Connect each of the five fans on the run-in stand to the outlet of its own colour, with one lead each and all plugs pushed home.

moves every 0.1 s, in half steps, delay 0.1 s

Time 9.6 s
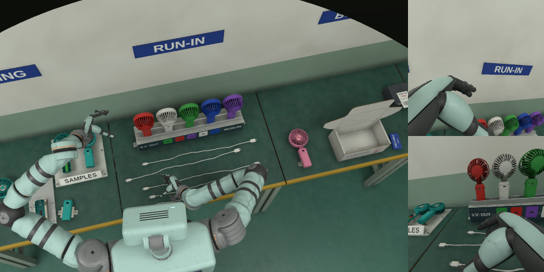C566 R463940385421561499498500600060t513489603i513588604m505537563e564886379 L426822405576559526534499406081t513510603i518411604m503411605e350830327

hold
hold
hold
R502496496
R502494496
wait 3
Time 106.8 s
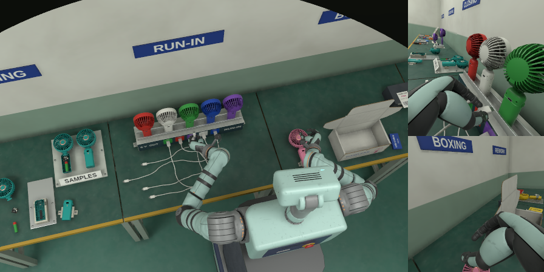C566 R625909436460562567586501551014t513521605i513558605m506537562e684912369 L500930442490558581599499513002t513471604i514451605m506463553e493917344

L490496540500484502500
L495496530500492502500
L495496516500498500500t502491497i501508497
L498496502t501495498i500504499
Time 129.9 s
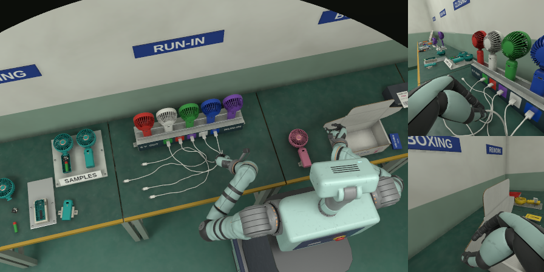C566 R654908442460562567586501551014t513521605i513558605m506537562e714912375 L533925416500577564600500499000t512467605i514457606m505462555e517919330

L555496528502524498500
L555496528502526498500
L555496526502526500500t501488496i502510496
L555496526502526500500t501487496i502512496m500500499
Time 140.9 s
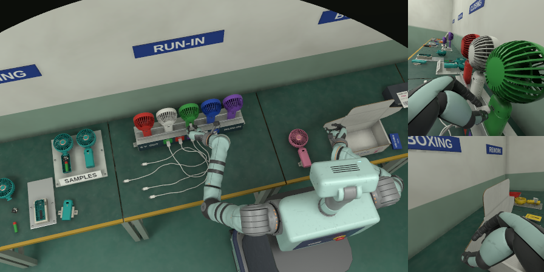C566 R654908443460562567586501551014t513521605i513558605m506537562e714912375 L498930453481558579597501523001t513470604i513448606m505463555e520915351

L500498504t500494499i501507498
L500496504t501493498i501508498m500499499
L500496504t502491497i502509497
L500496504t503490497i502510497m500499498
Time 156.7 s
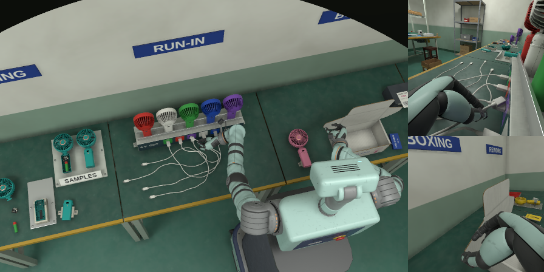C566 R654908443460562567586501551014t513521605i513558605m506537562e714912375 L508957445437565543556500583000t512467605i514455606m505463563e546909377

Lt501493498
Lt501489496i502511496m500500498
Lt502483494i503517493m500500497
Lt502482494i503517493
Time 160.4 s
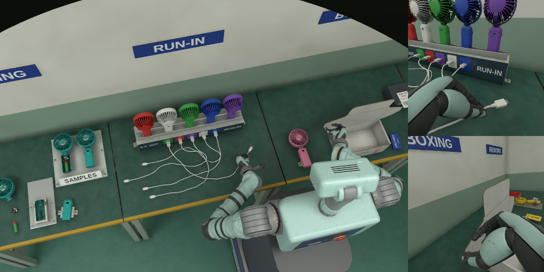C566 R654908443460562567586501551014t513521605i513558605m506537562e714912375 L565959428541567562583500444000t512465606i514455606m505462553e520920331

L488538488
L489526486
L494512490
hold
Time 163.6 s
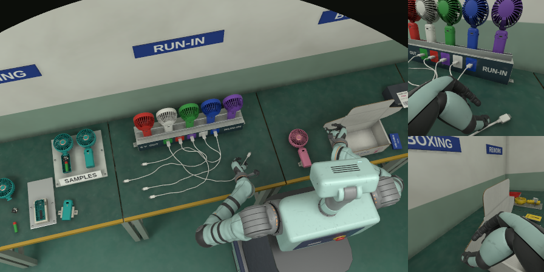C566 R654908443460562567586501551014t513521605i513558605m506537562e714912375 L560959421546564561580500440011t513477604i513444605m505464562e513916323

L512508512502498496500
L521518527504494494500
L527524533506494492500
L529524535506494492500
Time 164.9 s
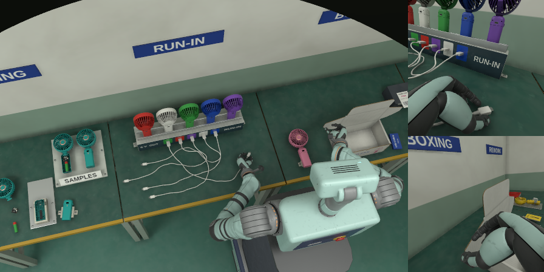C566 R654908442460562567586501551014t513521605i513558605m506537562e713912375 L568969431546557568583499445011t513477604i513445605m505464562e528924331

hold
Li500506500
Lt500497500i501507499
Lt500497500
L502500498t499497500i500505499
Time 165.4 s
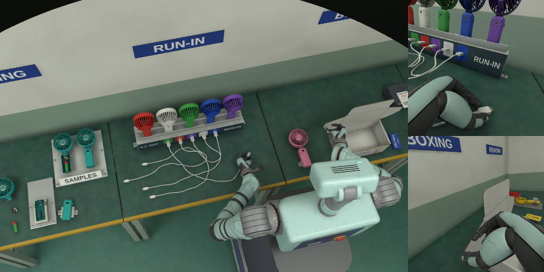C566 R654908442460562567586501551014t513521605i513558605m506537562e713912375 L568969432546557568583499445005t513473604i513448606m505463562e528924331

Lt500499500
Lt500496498i501508497m500500499
Lt501492497i502512496m500500497
Lt501491497i502512496
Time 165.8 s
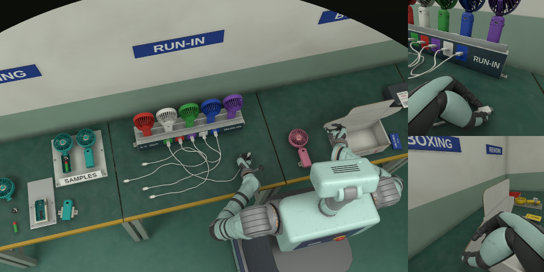C566 R654908442460562567586501551014t513521605i513558605m506537562e714912375 L568969432546557568583499445004t513472604i513449606m505463562e528924331

Lt500490497m500500497
Lm500500497
hold
Lt500491497m500500497
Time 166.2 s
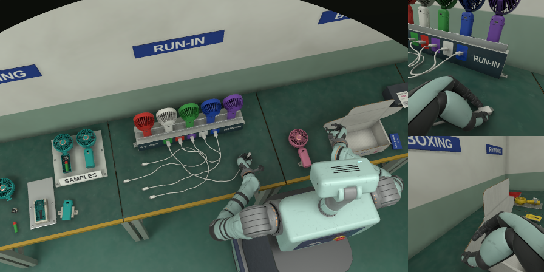C566 R654908442460562567586501551014t513521605i513558605m506537562e714912375 L568970432546557568583498445002t514472604i514451605m505463558e528924331

hold
L498490498
L498474498m500500498
L494454500500498500500t500494499i500507498m500500498
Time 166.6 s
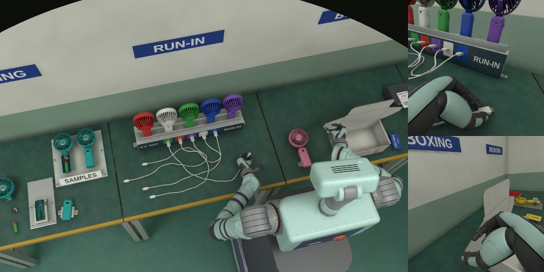C566 R654908443460562567586501551014t513521605i513558605m506537562e714912375 L568969431546557568583498445002t513472604i514451605m505463555e527923331

L486436499500490500500t500497499i500504499m500499498
L478424497500482500500m500499500
L470412497500476500500t501495498i501505498m500500501
L458410498500472500500t501493498i501506498
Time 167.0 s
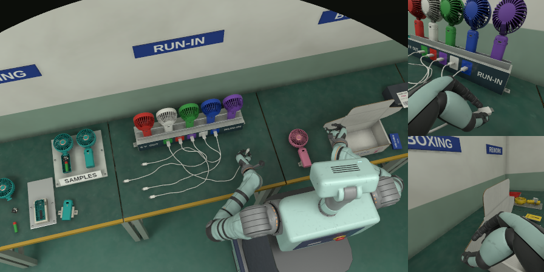C566 R654908443460562567586501551014t513521605i513558605m506537562e714912375 L564954431539558572588498453004t513473604i513451606m505462554e524922330

L442420502502470500500t501492498i501507497
L428434505502470502500t501491498i501508497m500500499
L414450509500470502500t501490498i501509497
L406466510500472502500t501490497i502510497
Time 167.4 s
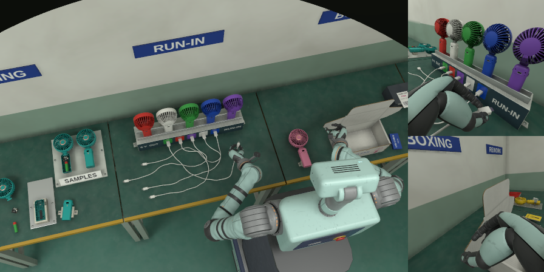C566 R654908443460562567586501551014t513521605i513558605m506537562e714912375 L549938432523558578596498473003t513472604i513451605m505463554e522921330

L402476510502474502500m500499499
L400482508502474500500
L402484508500474500500t501492498i501509497
L402484510500474502500t501491497i501510496
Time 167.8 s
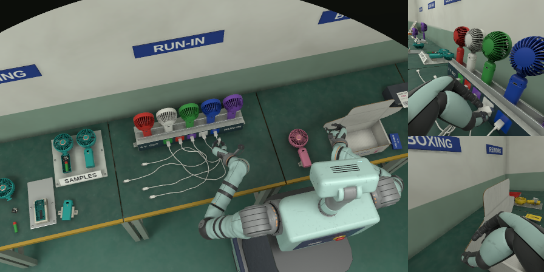C566 R654908443460562567586501551014t513521605i513558605m506537562e714912375 L527934435507558581600498493003t513472604i514451606m505462553e517918331

L404484510500474502500
L409486515500476502500
L421488521500476502500
L441490532500478502500
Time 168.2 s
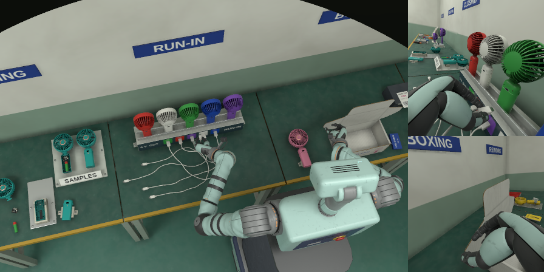C566 R654908443460562567586501551014t513521605i513558605m506537562e714912375 L506931439491558581599499511003t513472604i514451605m505462553e512915335

L464492545500480500500
L484494545502486500500
L493496538502492502500
L495496524t501492498i501508498
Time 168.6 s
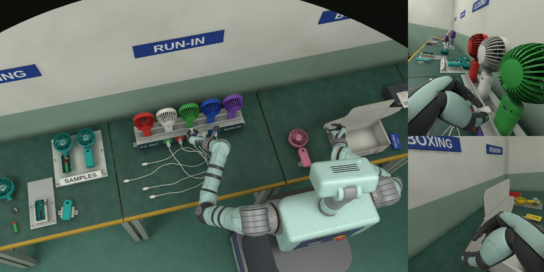C566 R654909443460562567586501551014t513521605i513558605m506537562e713912375 L498930448481557580597499524003t513472604i514451605m505462553e514914346

L498494508500500500500t501495499i500505499
L500496500t501496499i500504499m500501501
Lm500501502
hold
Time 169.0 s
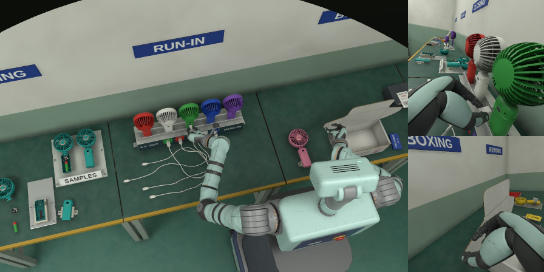C566 R654908442460562567586501551014t513521605i513558605m506537562e714912375 L497930450480557579597500525003t513472604i513451606m505462553e515913349

Lm500500502
Li501505498
hold
hold
Lt500495499
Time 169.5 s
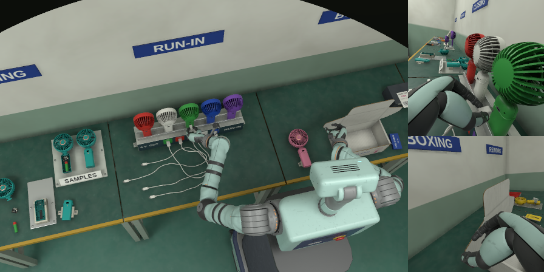C566 R654908443460562567586501551014t513521605i513558605m506537562e714912375 L498930451480557579597500524003t514472604i513451605m505463556e515913349

hold
hold
L502492500500506500500
L502488504498512500500
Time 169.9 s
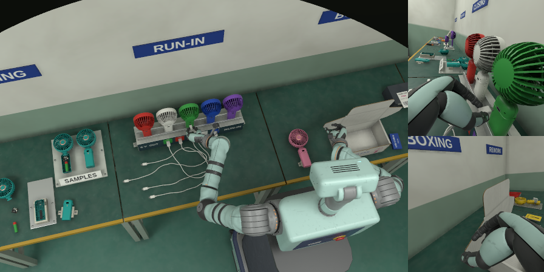C566 R654908443460562567586501551014t513521605i513558605m506537562e714912375 L497930451480557579597500524003t513473604i513451605m505463556e515913349

L500492504498510500500m500500499
L498496504
L498500504
L498502504
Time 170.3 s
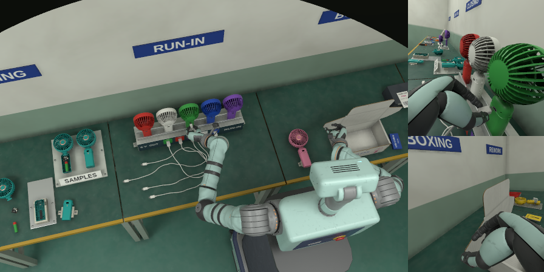C566 R654908443460562567586501551014t513521605i513558605m506537562e714912375 L498929452485558580598500518003t513472604i513451605m505463555e514912349

L498502504
L498502504
L498500504
Lt501494498i501506499
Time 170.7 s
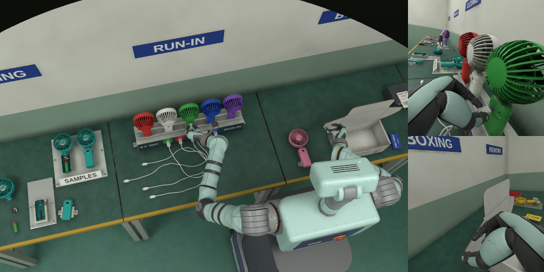C566 R654908443460562567586501551014t513521605i513558605m506537562e714912375 L497930453485558580598500518003t513472604i513451605m505463555e514912350

L500498504t501492497i501507498m500500499
L500496504t501491497i501509497
L500496504t502491497i502511496m500500499
Lt502490497i502512496m500500499
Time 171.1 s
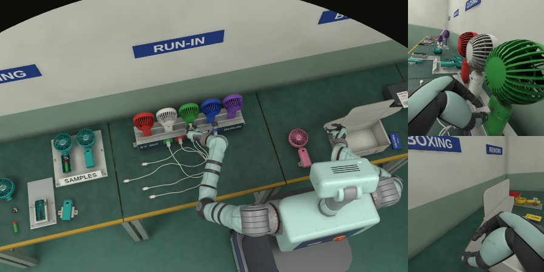C566 R654908442460562567586501551014t513521605i513558605m506537562e714912375 L497930453485558580598500519002t512471604i513451605m505463554e514912350

Lt503488496i502513495
hold
L502498502500498500500
L504498496502494500500
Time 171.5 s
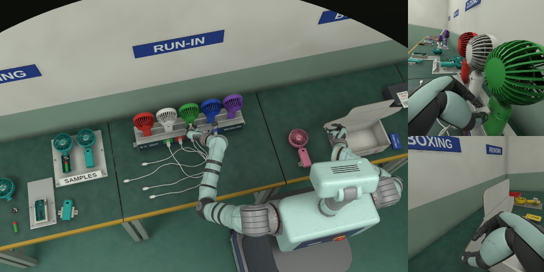C566 R654908442460562567586501551014t513521605i513558605m506537562e714912375 L497930454485558580598500519002t512471604i513451605m505463553e514912351

L506496492504490502500
L504496494502492500500
L502496496t501492498i501508498m500500499
L500496498t501495499i501504499
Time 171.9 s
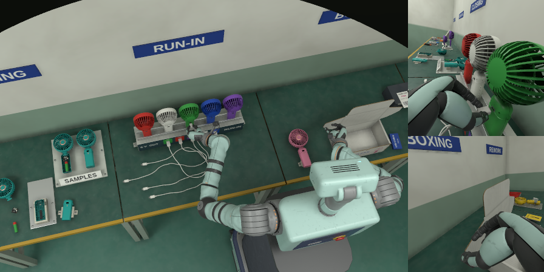C566 R654909443460562567586501551014t513521605i513558605m506537562e714912375 L497930453481557580597500524002t513472604i513451605m505463553e516913351

L500496500m500500501
L500496504i501505498
L498496506
L498498506
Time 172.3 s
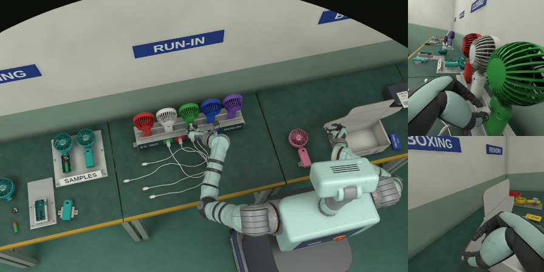C566 R654908442460562567586501551014t513521605i513558605m506537562e714912375 L497930453481557580597500524003t513472604i513450606m505463554e516913352

Lt501494498i501507498
L500498504t501492498i501508498
Lt502491497i502509497m500500499
Lt503490497i502511497
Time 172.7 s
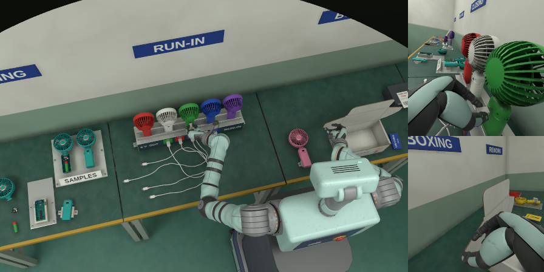C566 R654908442460562567586501551014t513521605i513558605m506537562e714912375 L497930454480557580597500524003t512472604i513450605m505463554e516912352

Lt503489496i502512495
Lt503488496i502513495
L500496502502498500500t503486495i502516494
L500498504510496498500t504477490i504524489
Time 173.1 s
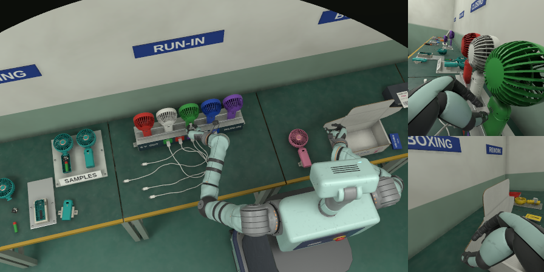C566 R654908442460562567586501551014t513521605i513558605m506537562e714912375 L497930454480557580597500524002t513471604i514451605m505462553e516912352

L502500504520492497500t505474488i505526487
L502500504524490497500t505473487i506527486
L502502508522490499500
L502502508522490499500
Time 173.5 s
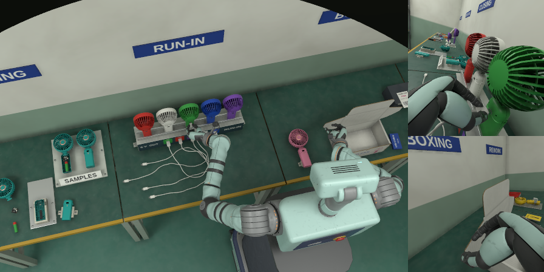C566 R654908442460562567586501551014t513521605i513558605m506537562e714912375 L497930454478549584596496528001t512470603i513451605m505463553e519914352

L502502510522492499500
L500502512514494499500
L500500512506494498500
hold
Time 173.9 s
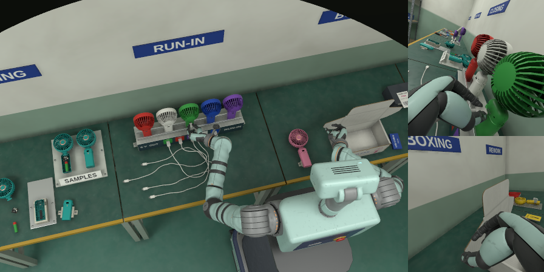C566 R654908442460562568586501551014t513521605i513558605m506537562e714912375 L498930455472536589594489534000t511469603i513451606m505463553e522916352

Lt505475488i506530484
hold
hold
hold
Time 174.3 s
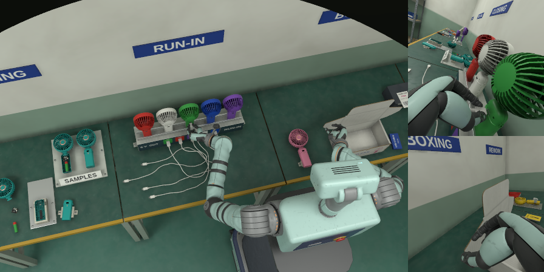C566 R654908442460562568586501551014t513521605i513558605m506537562e714912375 L497930455470535589593488535000t509469603i513451606m505463553e523916353

hold
hold
hold
L502498512498500498500
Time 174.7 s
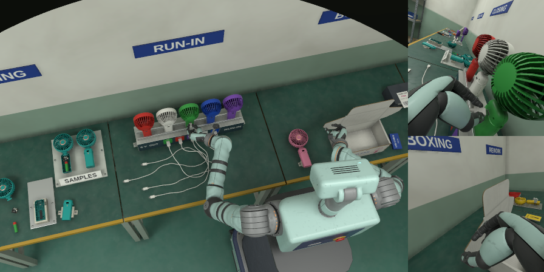C566 R654908442460562568586501551014t513521605i513558605m506537562e713912375 L497930455470535589593488536000t507468602i514451606m505463553e523916353

L501496514496498496500t510472486i507533480
L501496514494496496500i507534479
L501496516494498496500t511472486
L501498516496500498500t512473486i507533480
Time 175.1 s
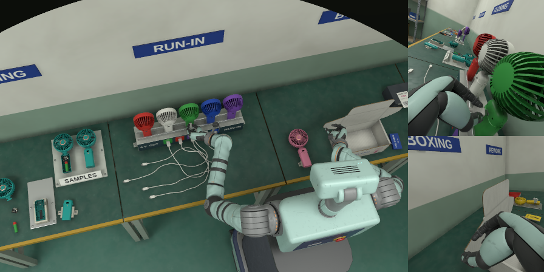C566 R654908442460562568586501551014t513521605i513558605m506537562e713912375 L497930455469538587592487538000t505467602i514451606m505463553e523915355

L501500516t513474488i507532481
hold
Lt514476488i507532482
Lt514477489i506530483
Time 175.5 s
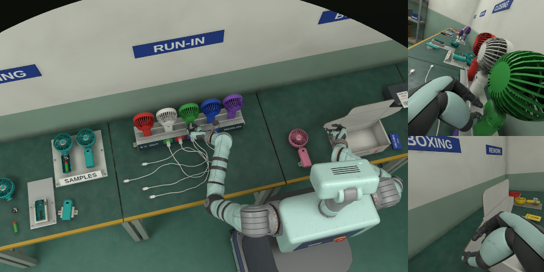C566 R654908442460562568586501551014t513521605i513558605m506537562e713912375 L497930456469540586591487539000t504466601i514451606m505463553e523915356

Lt514478490i506529484
L501498514500500500500t514480492i505528486
L501498514496494496500t514481492i505527486
L503498514494490494500i505527487
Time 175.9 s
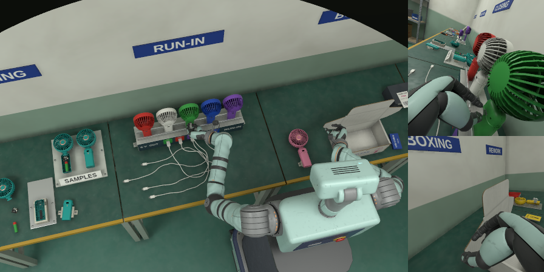C566 R654908442460562568586501551014t513521605i513558605m506537562e714912375 L497930456469540586591487539000t504466602i514451606m505463553e523915356

L504496512496490496500t514481492i505526487
L504498512496494498500
hold
hold
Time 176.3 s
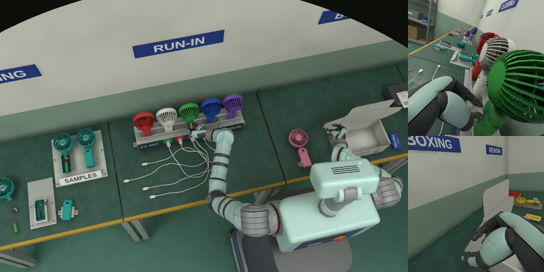C566 R654908442460562568586501551014t513521605i513558605m506537562e714912375 L497930456464544582588486546000t505467602i513450606m505463553e525914360

hold
L502498508t511486495i504521491
L502498504t504495499i501507498
L502498502t499500500i500499500
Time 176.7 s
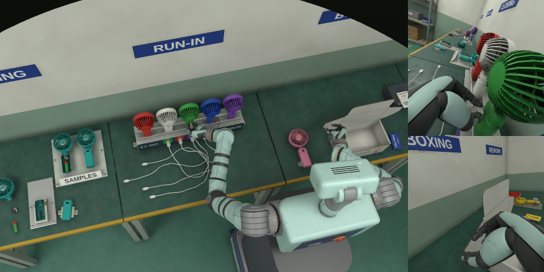C566 R654908442460562568586501551014t513521605i513558605m506537562e714912375 L497930456464545582588486546000t505467602i513450606m505463553e525914360

L502498498t500501500i500499500
Lt501502500i500499500
L500498496t501502500i500499500
Lt502506500i500495499m500500501
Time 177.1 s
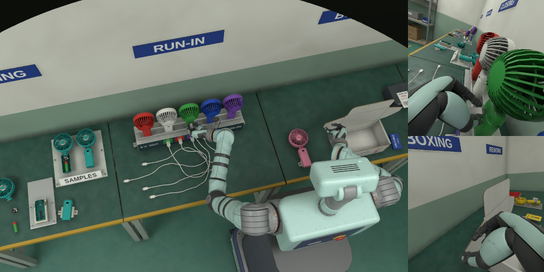C566 R654909443460562567586501551014t513521605i513558605m506537562e714912375 L498930456465545582588486546002t504470602i513447606m505463553e525914359

L500496496502500500500t505509501i499494499m500501504
L500500492508506508500t506507502i500496499
L500504488513512517500t505504502i500499500m500501506
L501508482515514519500t503501501
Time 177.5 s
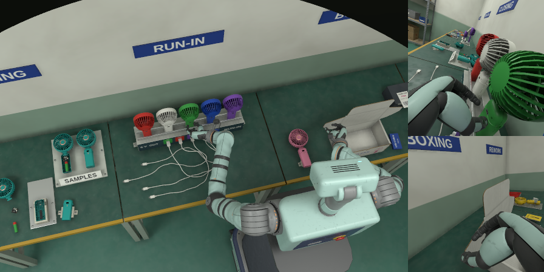C566 R654908443460562567586501551014t513521605i513558605m506537562e714912375 L498930455465540585590488542012t510478604i513442605m506464557e525915357

L501510478515516521500t502500500m500500504
L501512476517516521500i500501500
L501512476515514519500t501500500m500500502
L501506484510510510500
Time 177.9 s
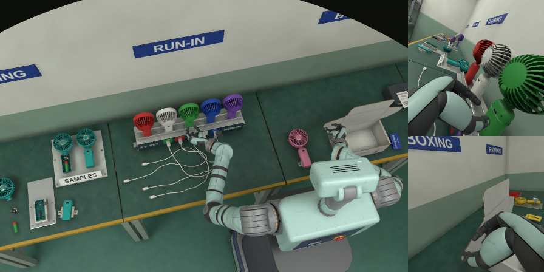C566 R654908442460562567586501551014t513521605i513558605m506537562e714912375 L498932451471524593595497531012t512478604i513443605m506464561e522918348

Lm500499501
hold
hold
L513496476490492498500t501498500i500503500e504504492
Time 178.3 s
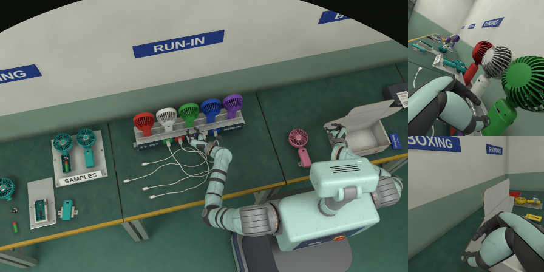C566 R654908443460562567586501551014t513521605i513558605m506537562e714912375 L498933450473521594596499528012t512478604i513443605m506463562e521918344

L524496455482484495500i500503499
L530498453478482493500t501494499i501508498m500500499
L532506459478478491500t500501500i500501500m499500500
L531514475482474491500t500497499i500503499
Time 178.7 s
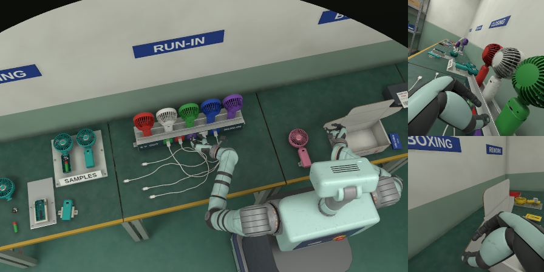C566 R654908442460562567586501551014t513521605i513558605m506537562e714912375 L503934442464534587592500538006t513475604i513448604m506463562e524920342

L528520491486470489500t499501501i499498501m500500501
L528526501488470490500t500498500i500502500m500501500
L528530503488470490500t501493498i501506498m500500498e540494554
L526530505488470492500t500501500i500499500m500500501e524484561
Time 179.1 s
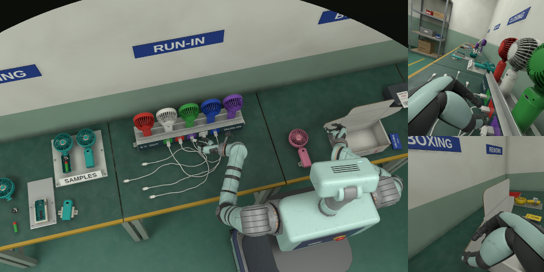C566 R654909443460562567586501551014t513521605i513558605m506537562e713912375 L509940440450546573582498557006t513474604i513449605m505464562e536923348

L524530507488470492500t500502501m500500501e520478565
L514530509490470490500m500500501e517472567
L504530512490470490500e521468569
L493528516488470490500
